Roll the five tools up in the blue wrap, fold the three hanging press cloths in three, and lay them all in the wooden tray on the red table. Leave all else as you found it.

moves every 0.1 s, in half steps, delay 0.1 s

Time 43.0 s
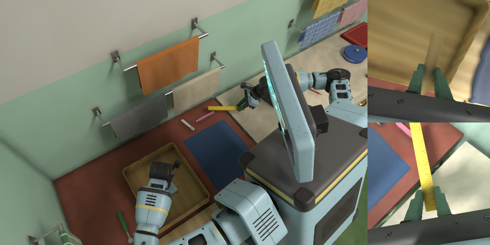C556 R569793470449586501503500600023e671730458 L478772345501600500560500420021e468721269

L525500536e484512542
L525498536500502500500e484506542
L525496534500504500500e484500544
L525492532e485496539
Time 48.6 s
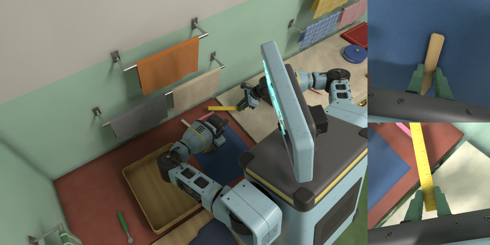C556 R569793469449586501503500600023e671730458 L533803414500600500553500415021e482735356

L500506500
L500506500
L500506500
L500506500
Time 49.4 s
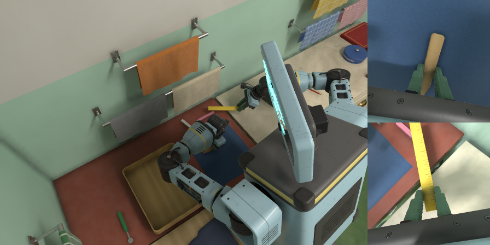C556 R569793469449586501503500600023e671730458 L533805414500600500553500415021e483736356

hold
hold
L500500500500500500513
L500500500500498500500
hold
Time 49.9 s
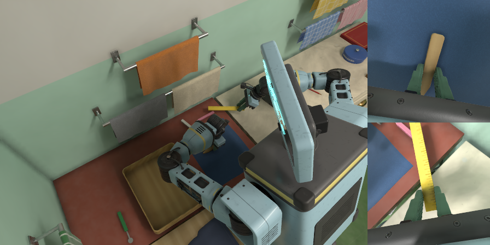C556 R569793469449586501503500600023e671730458 L532805414500600500553500415029e483736356

L500496500
L500488500
L500476500
L498458498
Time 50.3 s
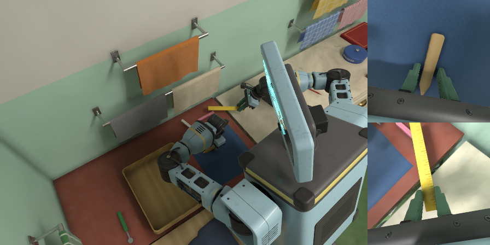C556 R569793469449586501503500600023e671730458 L532803414500600500553500416034e482734356

L496448496
L498466498
L500488500
hold
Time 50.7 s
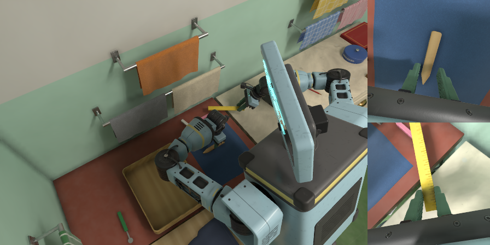C556 R569793469449586501503500600023e671730458 L532795414500600500554500416034e481731356

hold
R500498498 L485486489500496500500
R500498496500498500500 L466470477500490500503
R499498492500496500500 L449454464500484500500
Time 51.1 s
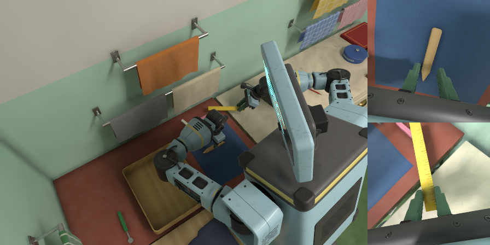C556 R569793469449586501502500600023e671730458 L528791411500600500557500418037e477729352

R499498488500494500500 L438446455500480500500
R497498486500494500500 L434450452500478500500
R497498486500494500500 L434460452500476500504
R495498484500494500500 L431476448498476500500
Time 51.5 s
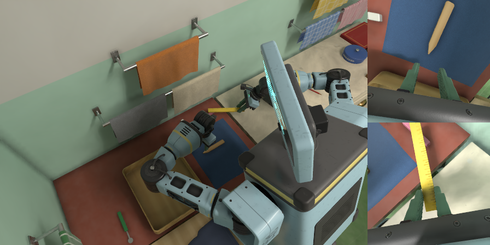C556 R568792466449586499498500600023e671730458 L514781401500600501570500428041e468723338

R494500482500492500500 L429490448498476500500
R492500479500490500500 L429498446500474500500
R488500475500488500500 L429500444500474500500e477488418
R485500471500488500500 L427500442500474500500e483486417
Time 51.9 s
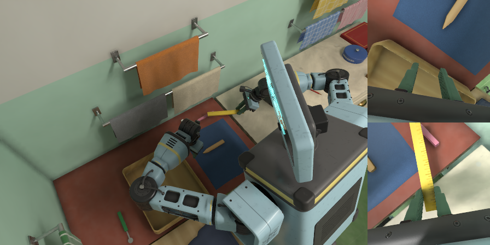C556 R566792462449586495490500600023e669731458 L498779389500600500582500443041e462721320

R485502469500488500500 L425500440498472500500e489490415
R483500467500486500500 L425500440498470500500e493490416
R481502466500484500500 L425500440500470500503
R479502466500484500500 L424500438500470500500
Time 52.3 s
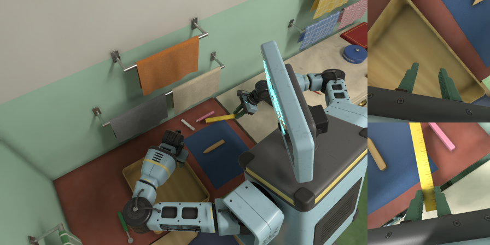C556 R562793455450586490480500598023e665732459 L481779376500600500593500463041e460719301

R477500464500484500500 L424498438500468502500
R477502464500484500500 L424500436498468502500
R477502464500484502500 L424500436498468500500
R477502466500486500500 L424500438500468500500
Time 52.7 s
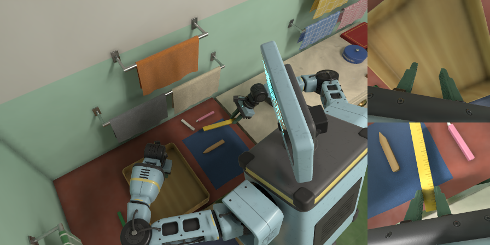C556 R557793447451586484468500595023e659734460 L464779362500600500599500487044e462717285

R477502466500486500500 L425500440500468500500
R479502468500486500500 L429500440500470500500
R481504469498486500500e472504502 L431500440500470500500
R479504472498488500500e472500502 L431500442500470500500
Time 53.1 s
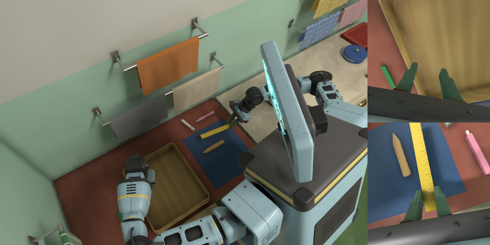C556 R552794439454586478458500591023e653736461 L448779349501600500599499511044e465715273

R482504473500490500500 L431504444500472502500
R484508475500490500500 L433518444500472502500
R484512477500490500500 L437530443500470500500
R484516479500492500500 L437544445500470500500
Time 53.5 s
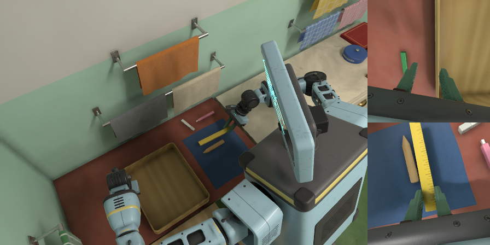C556 R549795434455586475452500588023e649737461 L435782338500600500595500530044e467714269

R484518481500494502500 L439552449498470502500
R489514487500494502500 L454544460498476502500
R493508491 L470530473500484500500
R498504496 L485516485
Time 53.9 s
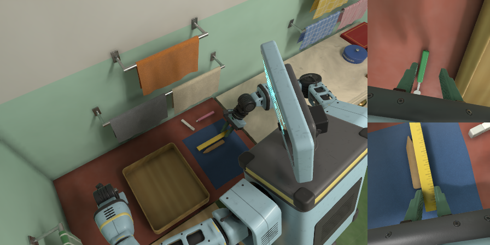C556 R546798431456586473447500585023e645739460 L423792328500600500588500548044e468716268

hold
R500500500 L500500500500500502500
hold
hold
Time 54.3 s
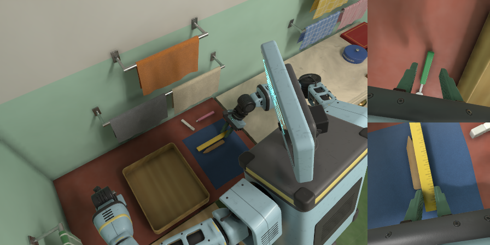C556 R546799430456586473447500585023e644740460 L422793327500600500587500550044e468716268

R500502500 L500508500
R500504502 L500518500
R500508502500498498500 L500526500
R500508502 L500530500500502500500
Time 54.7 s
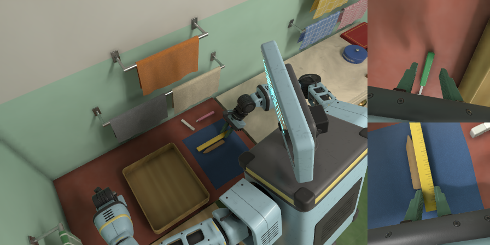C556 R546800431457586473447500585023e644740460 L422797327500600500587500550044e468717268

R500508502 L500534498
R500508502 L500534498
R500506502 L500526498
R500504502 L498516500
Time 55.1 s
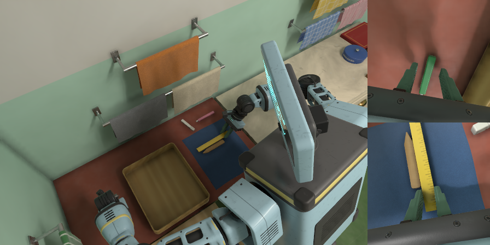C556 R546801431457586472447500584023e643740459 L422803326500600500587500549044e467719270

L500510500
hold
R500500500
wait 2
R500504500
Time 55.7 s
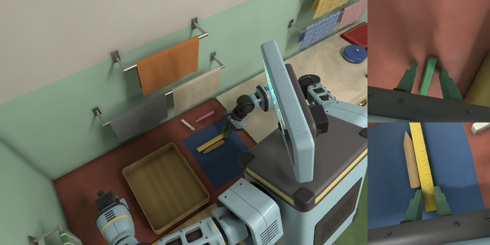C556 R546802431457586472447500584023e643741459 L422805326500600500587500549044e467720270

R500506500
R500506500
R500506500
R500506500
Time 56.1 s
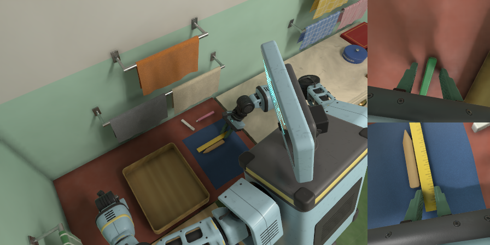C556 R546803431457586472447500584023e643741459 L422805326500600500587500549044e467720270

R500506500
R500506500
R500506500
R500500500
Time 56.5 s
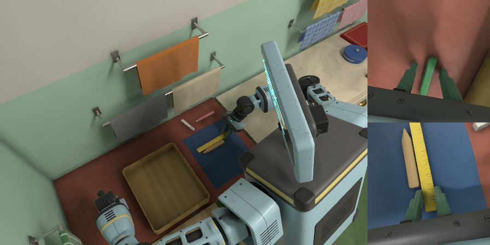C556 R546804431457586473447500584023e643742459 L422805326500600500587500549044e467719270

hold
hold
hold
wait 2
R500500500500500500513 L500500500500500500486
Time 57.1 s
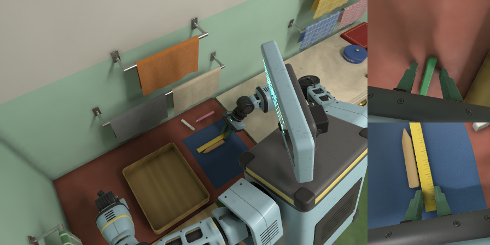C556 R546804431457586472447500584023e643742459 L422805326500600500587500549044e467720270

L500500500500500500471
R500500500500502502500
hold
R500500500500500500500
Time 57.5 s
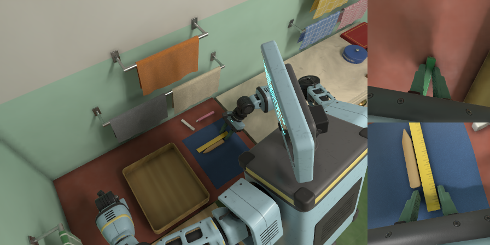C556 R546804431456586473447500585036e644742459 L422805326500600500587500549016e467719270

L500500500500502500492
R502498502
R504494504 L500500500500500500500
R506484505
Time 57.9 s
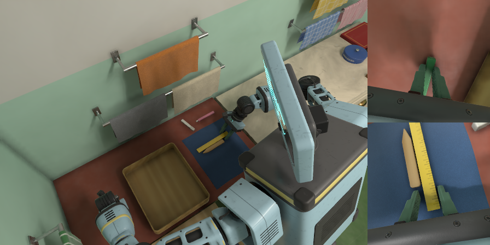C556 R546804432456586473447500585036e644742459 L422805326500600500588500548015e467719270

R510474505
R513464507
R513462507
R508476505
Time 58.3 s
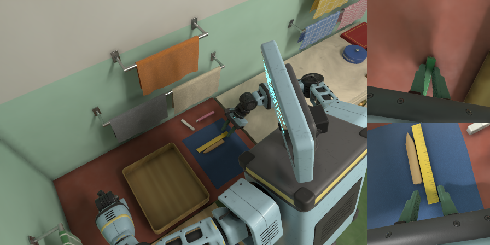C556 R549796433456586473447500585036e648738460 L422805326500600500587500549015e467719270

hold
hold
hold
R491502513498500502500 L500490500
R484502527 L500480500
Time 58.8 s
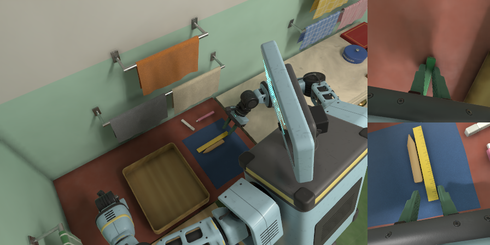C556 R549795433456586473447500585036e648738460 L422805326500600500587500549015e467720270

R477504540496500504500 L500470502
R470506549497500506500 L502466502500502500500
R468506553497500506500 L502464502
R468506551497500506500 L502462504500504500500
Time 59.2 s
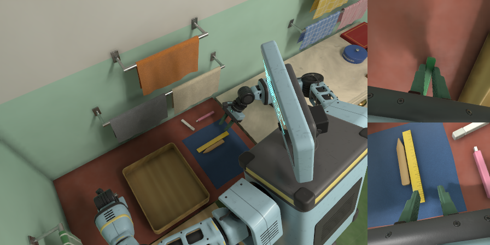C556 R544796442454584471447500585036e645739460 L422799327500600500588500548015e468718269

R468508551496500504500e472502498 L504462504
R468508549498500504500 L506464505500504498500
R464506549498500504500 L513464513500508498500
R462510545498500504500 L522466520500512500500
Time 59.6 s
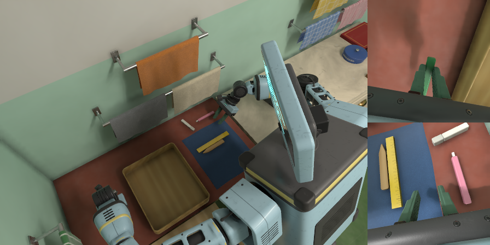C556 R537797453451581468447500585036e639740460 L423790328500600500589500546015e468716267

R457508542498500504500 L533466529500516500500
R457508538 L541466535500520500500
R462508529500500502500 L537474531500518500500
R474506520 L526484522500512498500
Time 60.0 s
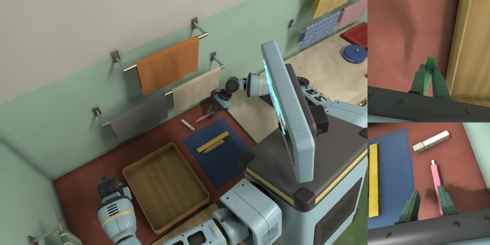C556 R528799463449579467446501584036e628742457 L430783333500600500594500535015e468714267

R487502509 L513492513
hold
R500500500500502500500 L502500500500500500500
hold
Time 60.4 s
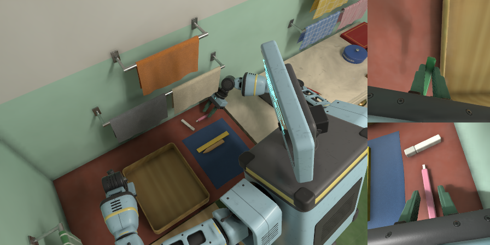C556 R525800465448579467446500584036e623743456 L433780337500600500596500530015e468714267

L500500498
hold
hold
R500504498
R500508496500500500496
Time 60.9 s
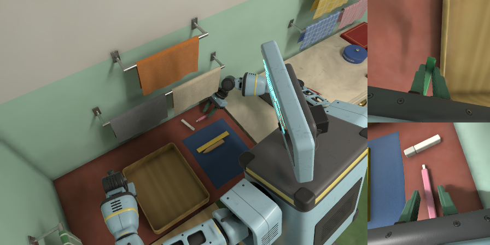C556 R525800465448579467447500585036e623743456 L433780336500600500596500529015e468714267

R497512494
R497514492
R497512492
R498508496
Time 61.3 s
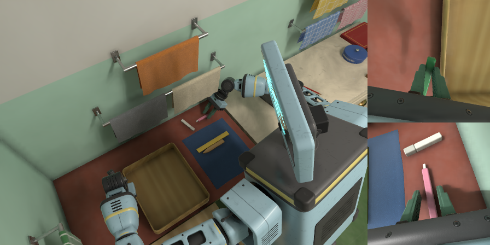C556 R524803464448579467447500585032e623744455 L433780336500600500596500529015e468714267

hold
hold
R500500500500500502483
hold
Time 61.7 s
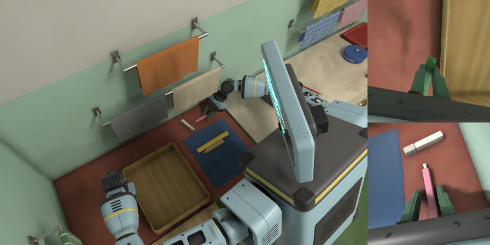C556 R524804464448579467447500585029e623745455 L433780336500600500596500529015e468714267

R502500500500500500500
hold
R500500500
R500500500500500500485
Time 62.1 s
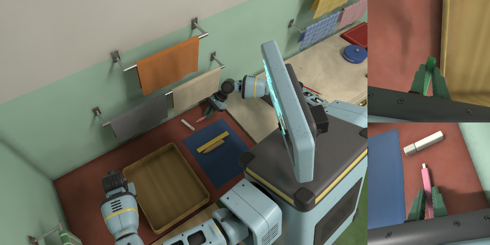C556 R524804464448579467447500585015e623745455 L433780336500600500596500529015e468714267

hold
hold
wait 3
R507488489e511488509
R514476477
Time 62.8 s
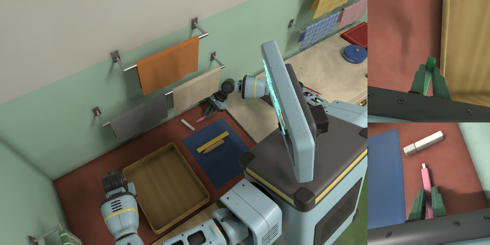C556 R525803462448579467447500585013e624744456 L433780336500600500596500529015e468714267

R521472464
R526478452 L500500500
R523480442
R520484434
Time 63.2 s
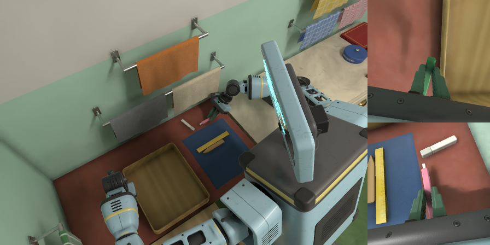C556 R529797452447579468447500585013e633742458 L433780336500600500596500529015e468714267

R516490430
R510492431e508494505
R502496434
R496498436500500498500
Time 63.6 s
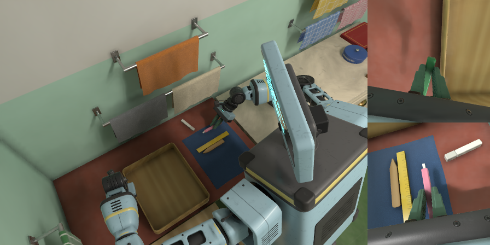C556 R532796439447579467447500585013e636741459 L433780336500600500596500529015e468715267

R489500437
R481502437
R474506436
R470508436
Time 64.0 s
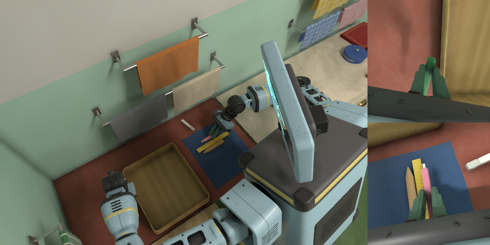C556 R528796423448579467447500585013e630743458 L433780336500600500596500529015e468715267

R472508450
R479506466
R490502483
R498500496
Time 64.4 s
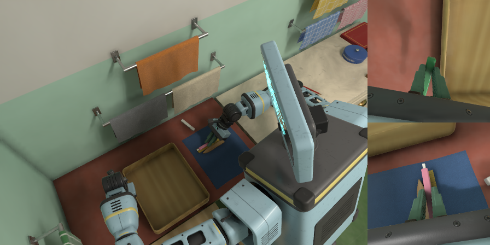C556 R523797415448579467447500585013e624745455 L433780336500600500596500529015e468715267

hold
hold
R498506500500498500500
R496510498
R496512498500498502500
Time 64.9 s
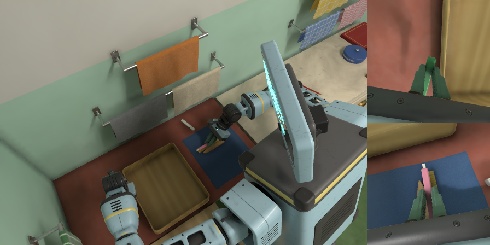C556 R523798415448579467447500585013e624746455 L433780336500600500596500529015e468715267

R498510498500498502500
R500506500500498500500
R500502500
hold
